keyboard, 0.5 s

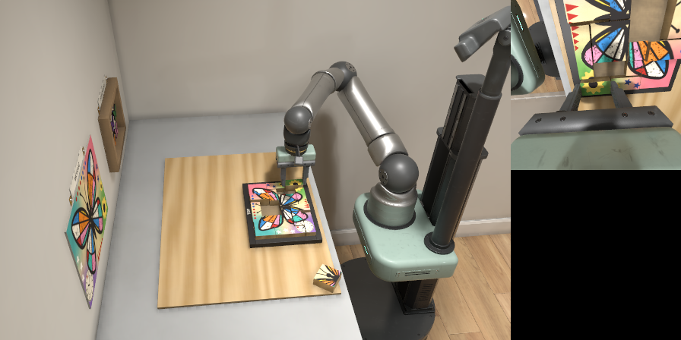R 125 1020 1201, 0 100 0, -99 0 -10, 54. Base. Camera 1066, 0 63 78, 100 -1 0

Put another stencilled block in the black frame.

> r3 z15
